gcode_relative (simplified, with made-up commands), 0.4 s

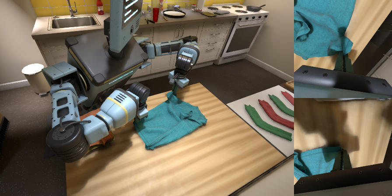R 365 -70 39, -10 2 -99, -96 24 10, 4. L 402 219 77, -9 1 -100, -98 16 9, 4. Base. Camera 711 -414 648, -47 57 -68, 75 66 4

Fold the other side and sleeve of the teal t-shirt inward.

T1 G91 G1 X7.0 Y-1.6 Z5.9 A1.7 B6.3 C-0.8 S0.0
T2 G91 G1 X28.9 Y-8.4 Z16.6 A1.0 B5.4 C-2.5 S5.6
